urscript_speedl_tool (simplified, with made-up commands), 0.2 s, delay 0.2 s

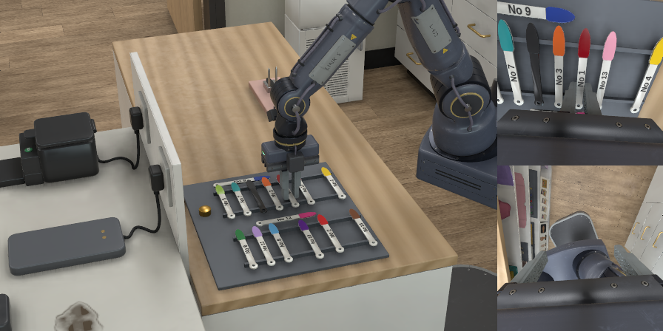R 533 719 1986, 0 100 0, 86 0 51, 110. L 64 972 1459, 0 100 0, 96 -1 27, 11. Base. Camera 1000, -1 53 85, 100 2 0

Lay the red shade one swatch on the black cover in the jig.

right: speedl(in_tool([0.000, 0.000, 0.000, 0.00, 0.00, 0.00]), a=5)
right: rq_move(0)
left: speedl(in_tool([0.160, 0.044, -0.096, 0.00, 0.00, 0.00]), a=5)
left: rq_move(236)
set_base([0.000, 0.000, 0.00])
